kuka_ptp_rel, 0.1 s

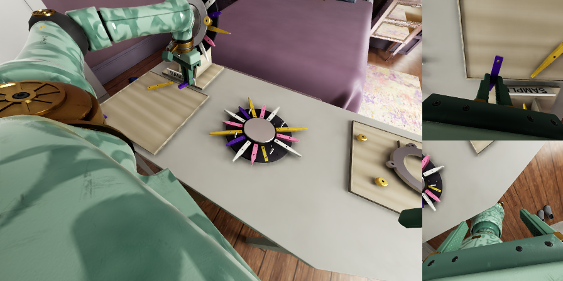R joints 122 43 -74 129 -110 129 -136, 383 -155 256, 0 0 -100, 0 -100 0, 110. L joints 91 82 -77 95 121 -107 52, 481 509 78, -1 0 -100, -8 100 1, 13. Torso joints 173. Base. Head 48 57. Camera 192 52 455, 36 40 -84, 74 -67 0

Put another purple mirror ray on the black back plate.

L: PTP_REL {A1 0.21, A2 -2.75, A3 0.23, A4 1.14, A5 -0.14, A6 -0.63, A7 2.83}
L: GRIP(0.2)
